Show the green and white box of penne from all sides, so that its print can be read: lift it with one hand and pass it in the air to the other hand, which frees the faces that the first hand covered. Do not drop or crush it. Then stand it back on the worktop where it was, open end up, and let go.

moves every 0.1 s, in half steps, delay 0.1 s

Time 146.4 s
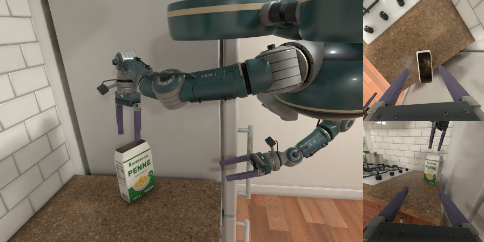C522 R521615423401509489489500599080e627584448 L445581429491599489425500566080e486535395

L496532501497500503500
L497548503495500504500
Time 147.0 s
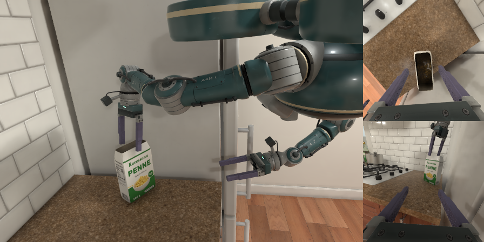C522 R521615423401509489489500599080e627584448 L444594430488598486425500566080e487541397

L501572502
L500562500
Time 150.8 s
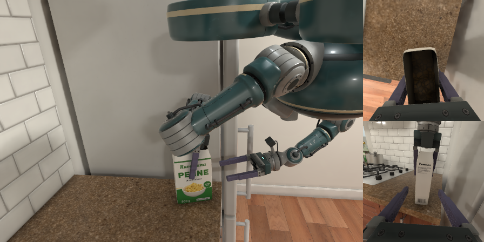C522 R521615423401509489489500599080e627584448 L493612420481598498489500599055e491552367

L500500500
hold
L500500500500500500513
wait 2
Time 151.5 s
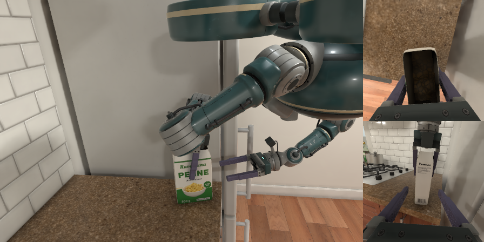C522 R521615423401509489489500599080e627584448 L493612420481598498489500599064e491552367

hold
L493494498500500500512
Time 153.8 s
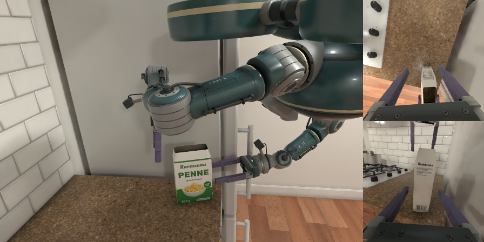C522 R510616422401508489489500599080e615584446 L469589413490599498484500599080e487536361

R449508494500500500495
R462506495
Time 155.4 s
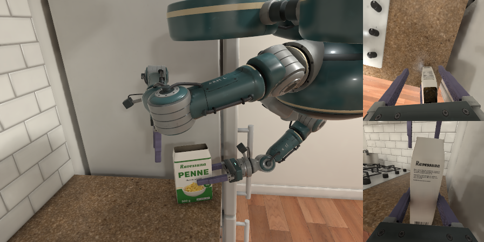C522 R498617421401509489489500599055e599579442 L469589413490599498484500599080e487536361

hold
hold
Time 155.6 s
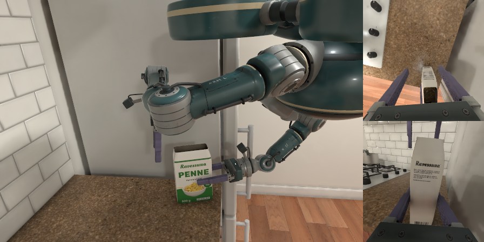C522 R498617421401509489489500599055e599579442 L469589413490599498484500599080e487536361

R500490500
R500478500
R499458498
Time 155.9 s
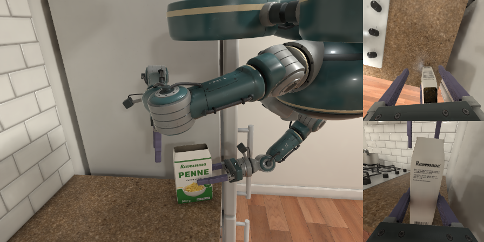C522 R498617421401510489489500599055e601580442 L469589413490599498484500599080e487536361

R499444498
R501428497
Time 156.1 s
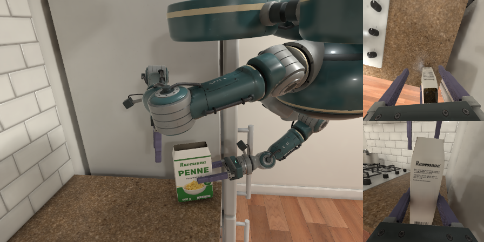C522 R498615420401510489489500599055e602580443 L469589413490599498484500599080e487536361

R505422496
R509422495500496504500
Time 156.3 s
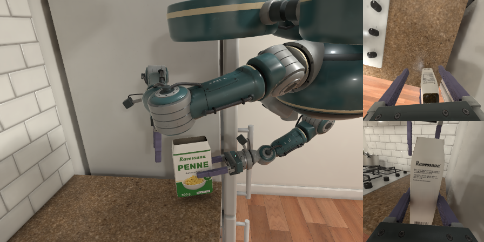C522 R498607420401510488488500599055e609583438 L469589413490599498484500599080e487536361

R513432495500496504500
R516444496501494504500
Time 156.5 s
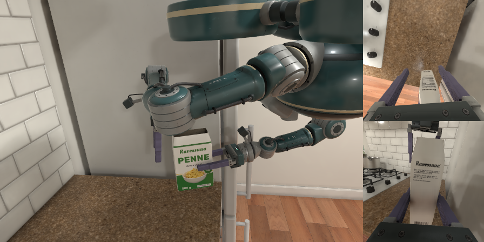C522 R499600419401510487486500599055e613584431 L469589413490599498484500599080e487536361

R517460494
R509476496
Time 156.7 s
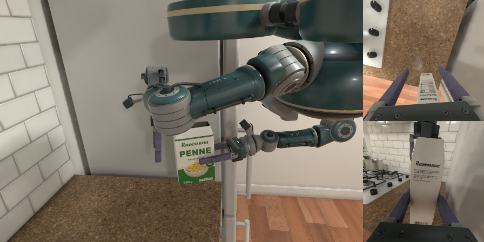C522 R500597419402510485485500599055e614584427 L469589413490599498484500599080e487536361

R504488499499498503500
hold
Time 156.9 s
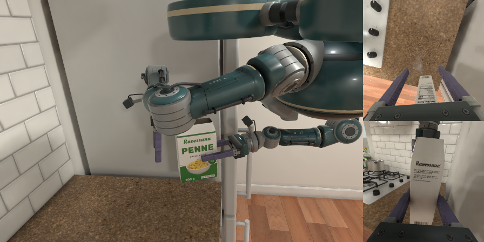C522 R502594419402510485485499599055e616583424 L469589413490599498484500599080e487536361

hold
hold
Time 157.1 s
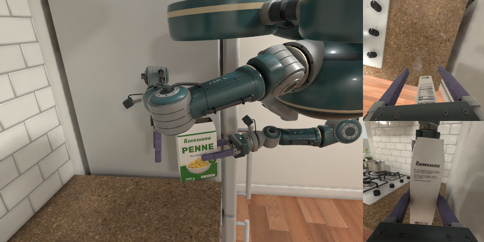C522 R502594419402509484484500599055e616583425 L469589413490599498484500599080e487536361

L516500503
L534498506
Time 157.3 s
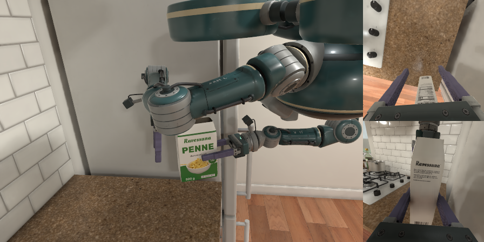C522 R502594419402509484484500599055e616583425 L470589413490599498484500599080e487536361

L555496509501500502500
L567496513
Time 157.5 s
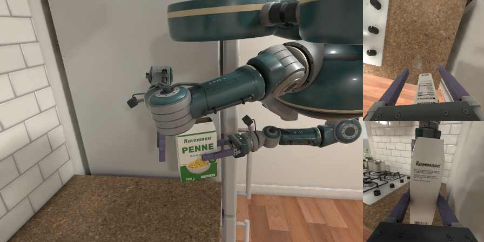C522 R502594419402509484484500599055e616583425 L475589414489599498484500599080e487537361

L576496514499498503500
L578496514499498503500
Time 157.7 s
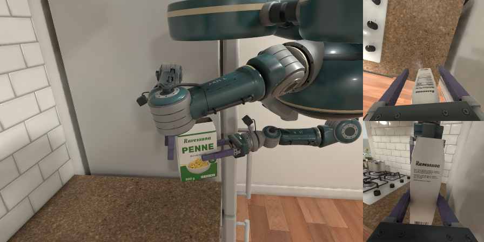C522 R502594419402509484484500599055e616583425 L482589416488599498484500599080e487538362

L571494512
L562496511501500502496e496512523
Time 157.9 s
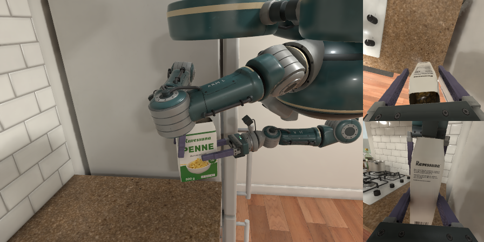C522 R502594419402509484484500599055e616583425 L487588416487599498483500599080e487539363

L544498509e496504523
L533498507e496500518
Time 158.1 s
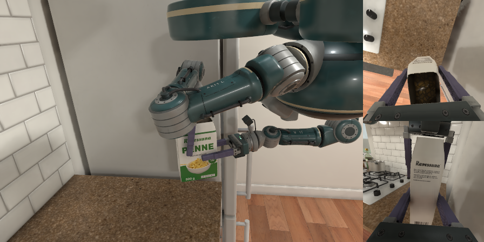C522 R502594419402509484484500599055e616583425 L493588417486599498483499599080e487541366

L518498502499500498496
hold
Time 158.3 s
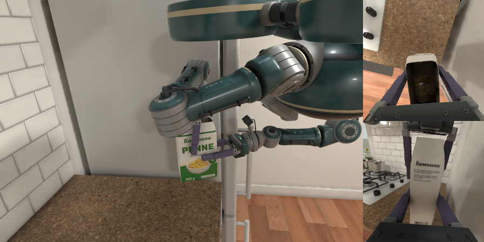C522 R502594419402509484484500599055e616583425 L496588418486599498483499599073e486541367

L500500500500500500496
hold
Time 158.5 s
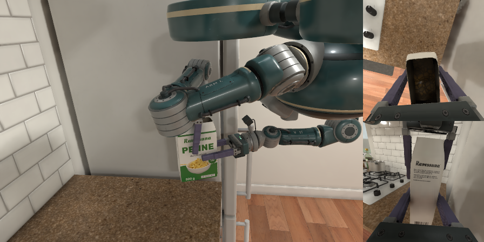C522 R502594419402509484484500599055e616583426 L496588418486599498483500599069e486541368

L498500501500500500496
L500500500
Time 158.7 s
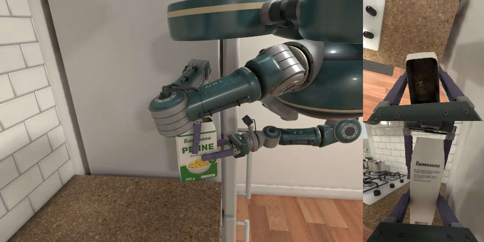C522 R502594419402509484484500599055e616583426 L496588418486599498483499599065e486541368

L500500500500500500496
hold
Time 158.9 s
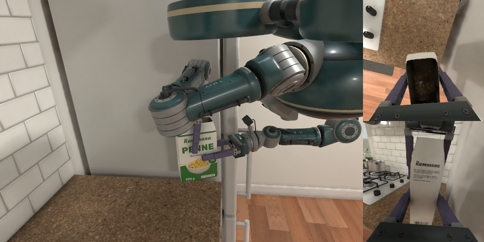C522 R502594419402509484484500599055e616583426 L496588418486599498483500599061e486541368

L498500501500500500496
hold
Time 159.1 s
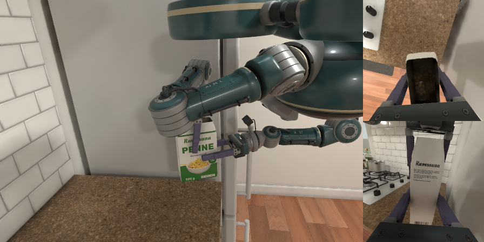C522 R502594419402509484484500599055e616583426 L496588418486599498483500599057e486541368

L500500500500500500496
hold
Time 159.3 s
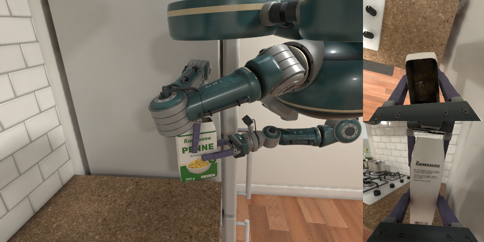C522 R502594419402509484484500599055e616583426 L496588418486599498483500599055e486541368

L500500500
hold
L500500500500500500496
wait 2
R498498501498502501513
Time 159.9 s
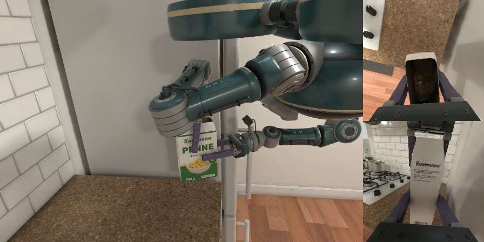C522 R502594419402509484483500599055e616583426 L496588418486599498483500599055e486541368

hold
hold
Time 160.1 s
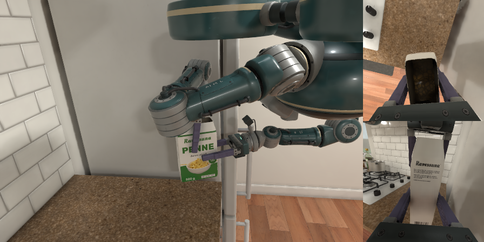C522 R502594419402509484484500599055e616583426 L496588418486599498484500599055e486541368

R500502500500500500500
hold
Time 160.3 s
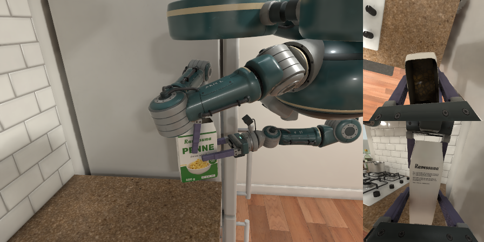C522 R501593419402509484484500599068e616583426 L496588418486599498483500599055e486541368

hold
R506504500500500500512
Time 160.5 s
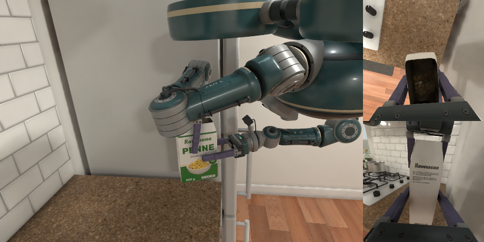C522 R502594419402509484484500599068e616583426 L496588418486599498483500599055e486541368

R520510503
R536516506 L494496500
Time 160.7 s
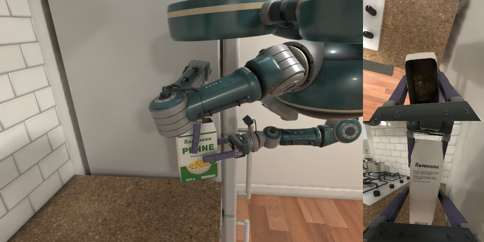C522 R503594419402509484484500599080e617584427 L496588418486599498483500599055e486541368

R550522509 L482496498
R553524510 L468496495
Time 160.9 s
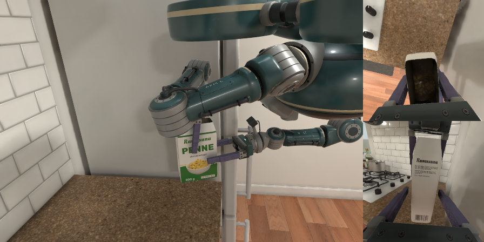C522 R506596420402509484484500599080e619584427 L496588418486599498483500599055e486541368

R553524510 L454498492
R546520508 L437498498500494500500
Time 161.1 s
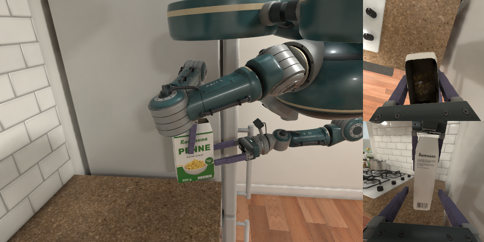C522 R513599421402509484484500599080e627585433 L491588417487599498483500599055e486539365

R539516507 L422496504500484500500
R526512505 L413494513500474500500
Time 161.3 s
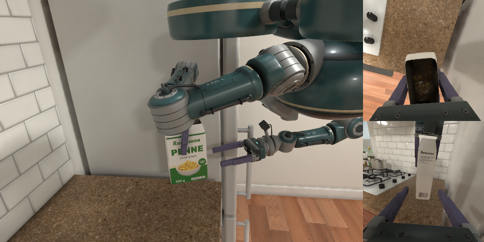C522 R517601421402509484484500599080e630585438 L484589417487599497479500598055e486538364

R513506501 L409494519499468503500
L408494524499464503500
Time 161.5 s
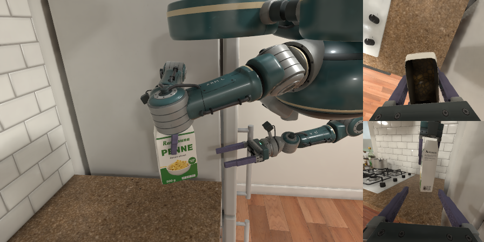C522 R519601422402509484484500599080e631584439 L478588418488599496472500596055e486538365

L411494525501462504500
L415496525501462502500
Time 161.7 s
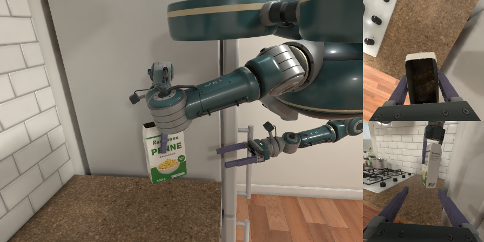C522 R519601422402509484484500599080e632584440 L467588421488599494458501591055e485540372

L418500526501462502500
L419504528499462503500
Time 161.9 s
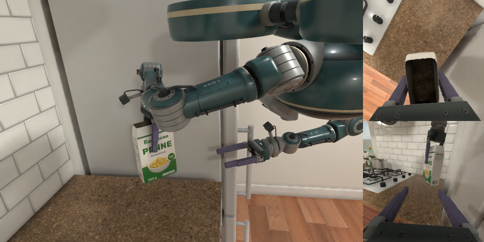C522 R519601422402509484484500599080e631584440 L459589424489599492447501584055e485541378

L419512528499462503500
L426530526501466502500
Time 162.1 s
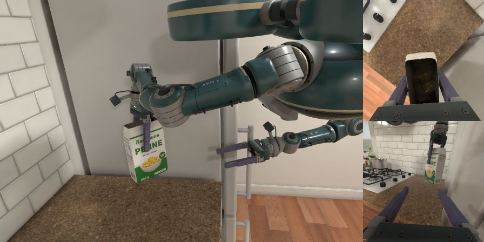C522 R519601422402509484484500599080e631584440 L453589426490599491439501579055e485541381

L442550522501472504500
L462564512500482504500
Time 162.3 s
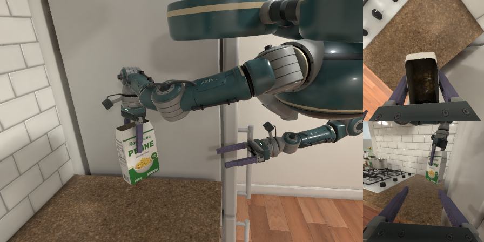C522 R519601422402509484484500599080e631584440 L445595428491599490429501570055e486540392

L481566507
L494556502
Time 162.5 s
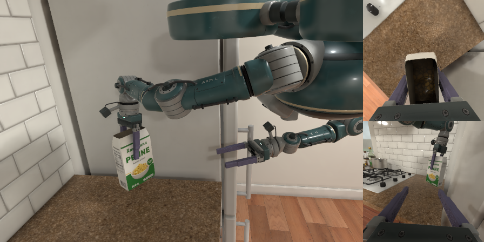C522 R519601422402509484484500599080e631584440 L443602429490599489426500567055e487542395

L499544503
L499528503
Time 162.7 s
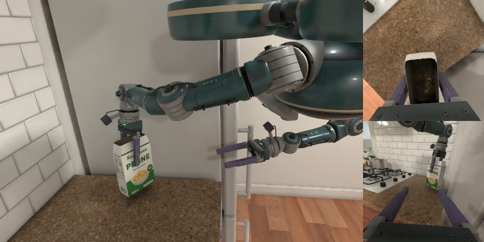C522 R519601422402509484484500599080e631584440 L443606429490599489426500568055e488543396

hold
hold
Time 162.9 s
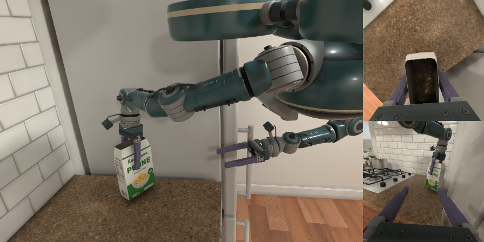C522 R519601422402509484484500599080e631584440 L443609429490599489426500568055e489544397

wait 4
L499494503
L499492503
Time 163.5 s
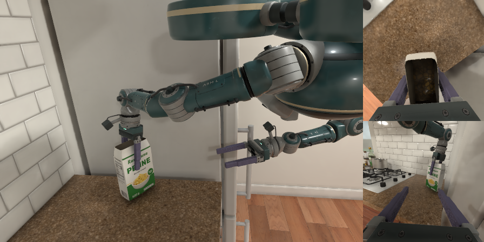C522 R519601422402509484484500599080e631584440 L443609429490599489426500568055e489544397

hold
hold
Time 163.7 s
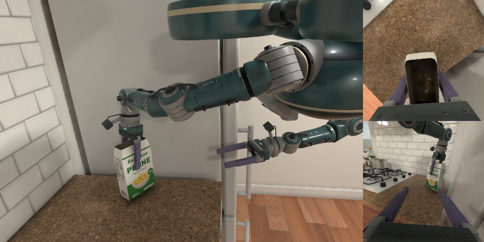C522 R519601422402509484484500599080e631584440 L443608429490599489426500568055e489544397

hold
L498498501
L498502501
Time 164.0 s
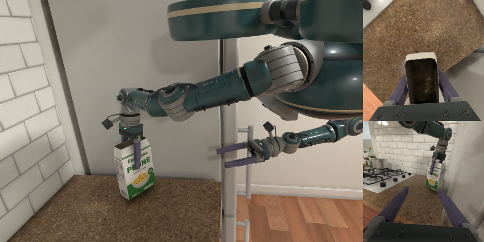C522 R519601422402509484484500599080e631584440 L443608429490599489426500568055e489544397

L498506501
L500510500
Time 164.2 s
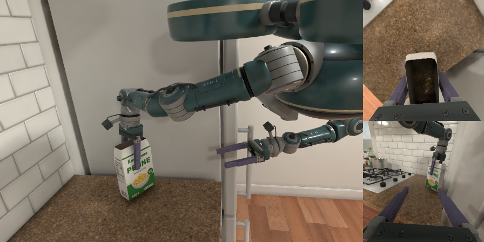C522 R519601422402509484484500599080e631584440 L443609429490599489426500568055e489544398

L500510500
L498508501
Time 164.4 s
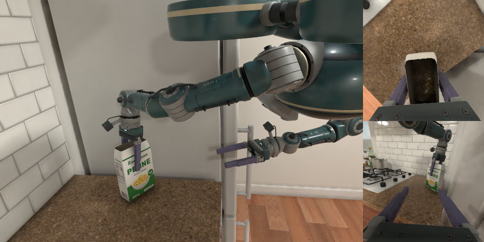C522 R519601422402509484484500599080e631584440 L443610429490599489426500568055e489544398

L498504501
hold
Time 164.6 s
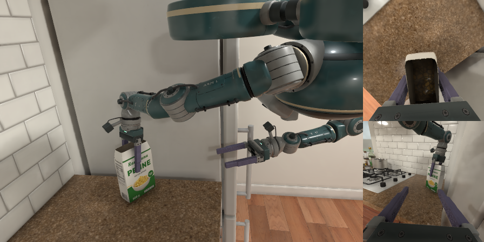C522 R519601422402509484484500599080e631584440 L443611429490599489426500568055e489545398

hold
hold
hold
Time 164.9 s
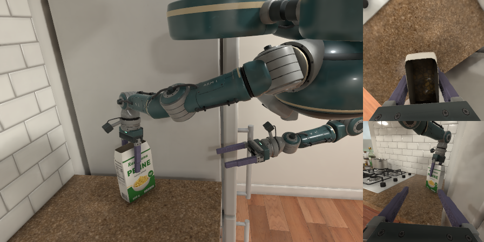C522 R519601422402509484484500599080e631584440 L443611429490599489426500568055e489545399

L501500502
L501502502
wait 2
R501500502 L501502502500498500513
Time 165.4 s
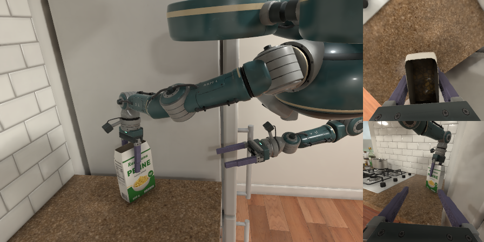C522 R519601421402509484484500599080e631584440 L443611429490599489426500568055e489545398

hold
L501502502500500500500
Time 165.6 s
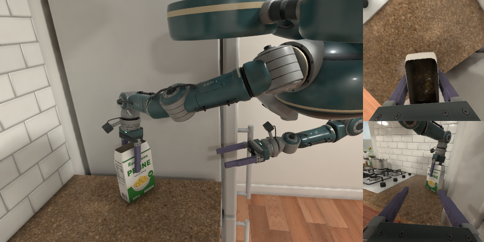C522 R519601422402509484484500599080e631584440 L443611429490599489426500567055e489545399

hold
hold
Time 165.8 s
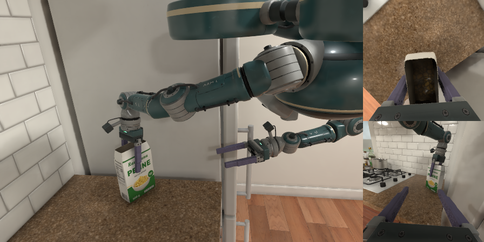C522 R519601422402509484484500599080e631584440 L443611429490599489426500568063e489544399

hold
L499492498500500500512
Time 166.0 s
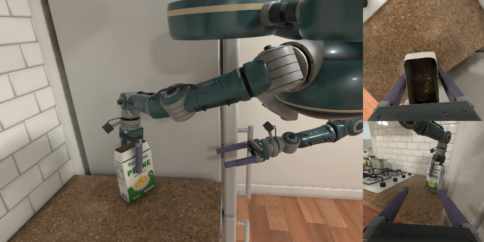C522 R519601422402509484484500599080e631584440 L443611429490599489426500568068e490545399

L499476498
L500454500
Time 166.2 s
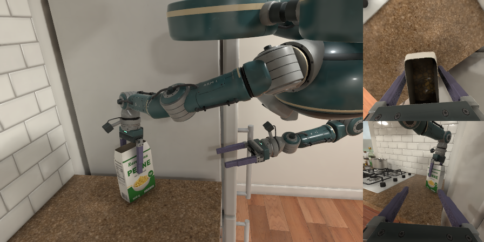C522 R519601422402509484484500599080e631584440 L443610429490599489426500568080e489544398

L500434500
L500416500
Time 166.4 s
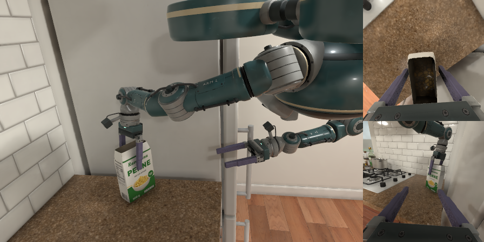C522 R519601422402509484484500599080e631584440 L443606429490599489426500568080e489544397

L499400498
L509394495
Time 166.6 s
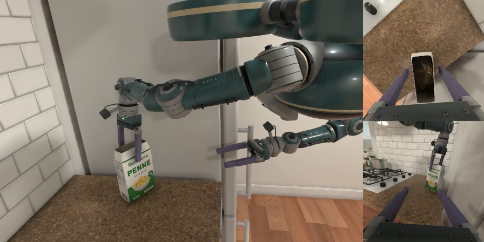C522 R519601422402509484484500599080e631584440 L443597429490599489426500568080e487541396

L527402486
L547422478e487484449
